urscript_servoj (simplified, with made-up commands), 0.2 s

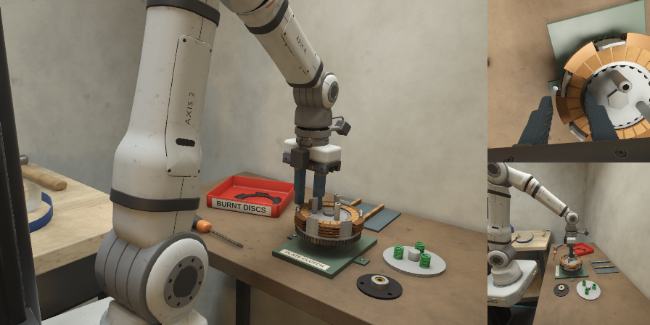R joints -12 7 121 0 53 10, 450 86 88, -1 1 -100, 3 -100 -1, 35. Torso joints 392. Camera -158 -445 384, 61 75 -26, 78 -63 2
servoj([-0.2140, 0.1143, 2.1082, 0.0077, 0.9238, 0.1750])
rq_move(173)
set_torso([0.392])

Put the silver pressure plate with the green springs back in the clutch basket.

servoj([-0.2141, 0.1029, 2.0977, 0.0075, 0.9453, 0.1753])
rq_move(160)
